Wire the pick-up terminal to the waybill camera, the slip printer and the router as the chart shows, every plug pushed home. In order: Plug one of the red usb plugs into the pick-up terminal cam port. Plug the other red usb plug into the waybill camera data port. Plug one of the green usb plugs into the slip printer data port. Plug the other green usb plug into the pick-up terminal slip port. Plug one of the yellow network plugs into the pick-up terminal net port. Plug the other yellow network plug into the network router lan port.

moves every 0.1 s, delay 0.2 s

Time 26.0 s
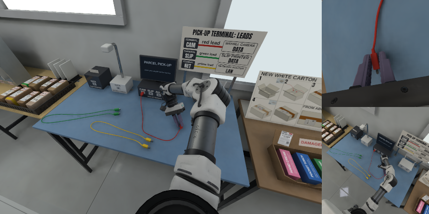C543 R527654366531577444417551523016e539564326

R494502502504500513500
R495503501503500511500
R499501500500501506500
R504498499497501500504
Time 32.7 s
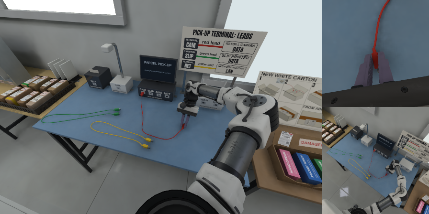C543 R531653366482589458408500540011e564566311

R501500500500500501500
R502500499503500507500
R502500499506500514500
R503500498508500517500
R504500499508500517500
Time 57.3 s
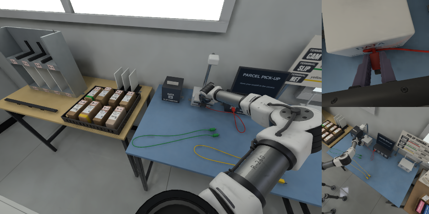C543 R565646407515584552596500473017e576563296

hold
hold
R503500510
R501500506
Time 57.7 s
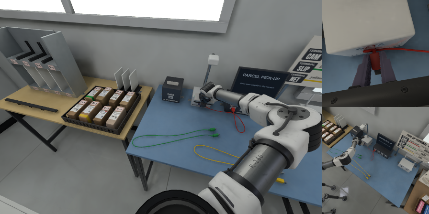C543 R565646407514585551596500473017e576563297

R501500505
hold
hold
R497499492e502491494
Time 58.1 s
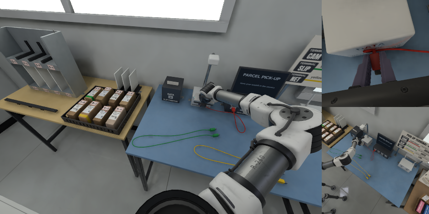C543 R565646407515584552596500473017e576563295

R494498481
R495498483
R498499492
hold
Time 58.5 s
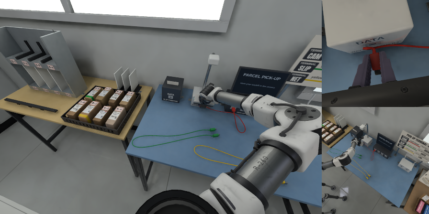C543 R563646401515583554596500474017e578559292

hold
hold
R501501508
R503502514
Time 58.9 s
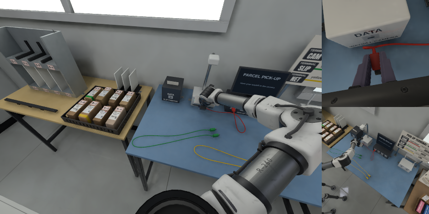C543 R563646401515583554596500474017e578559291

R504502514
R503500509
R502500507
R502500507
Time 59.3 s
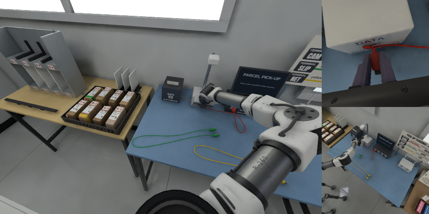C543 R565646405515583554596500474017e576561294

R502500509
R502499511
R503499514
R504499516
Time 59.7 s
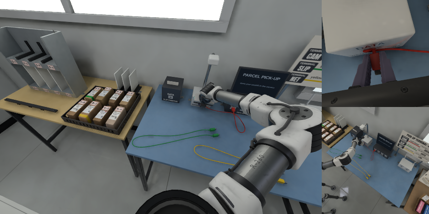C543 R565647407515584552596500473017e576562296

hold
R504500515
R502500510
R501500505
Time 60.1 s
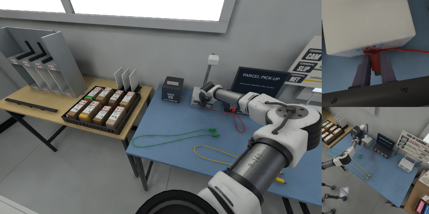C543 R565646408514585550596500473017e575563297

R501500505
hold
hold
R497498490
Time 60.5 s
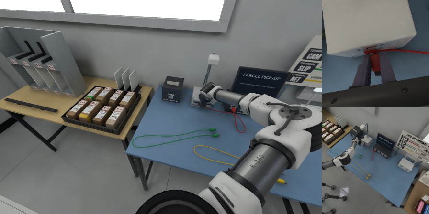C543 R565646407515584553596500474017e576562296

R493496476501501500500
R492496471501506500500
R493497475500511500500
R495499482499515500500
